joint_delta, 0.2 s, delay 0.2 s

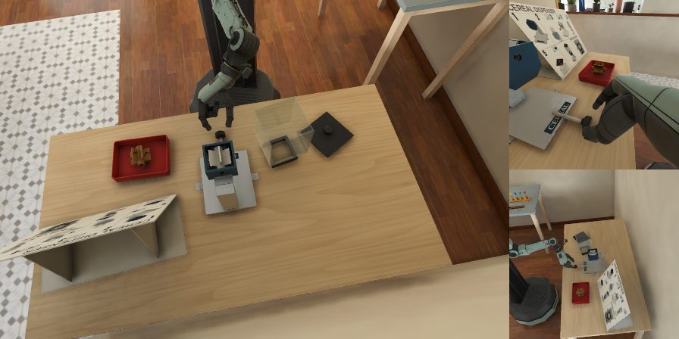R joints -25 2 95 -43 -75 113, 608 88 880, 52 15 -84, 28 -96 0, 28, tips 19 24 149, 19 89 150, 8 53 90, -13 48 80. Torso joints 749. Base. Camera 1094 282 1679, -39 -6 -92, -11 99 -3

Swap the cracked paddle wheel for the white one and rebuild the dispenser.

R504515429490543538499t500500500i500498500m500501500r500500500 B500500500
